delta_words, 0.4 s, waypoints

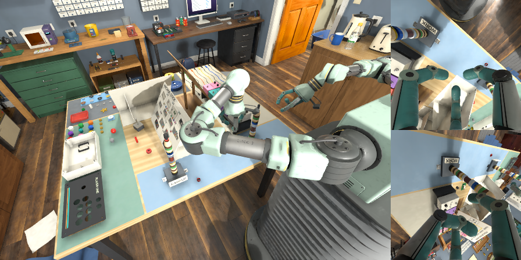R 419 599 754, -66 75 0, -75 -66 0, 50, tips 0 28 103, 31 17 147, -31 17 147. L 140 591 621, 1 100 0, 5 0 -100, 31, tips 0 24 133, 20 -12 133, -21 -12 132. Base. Camera 857, -4 70 71, 100 5 0

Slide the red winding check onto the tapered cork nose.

R left 1 close 1t500500500i500500501m500500500 L left 93 down 121 near 67 cw 6 open 1t500500499i500500500m500500500 B500500500
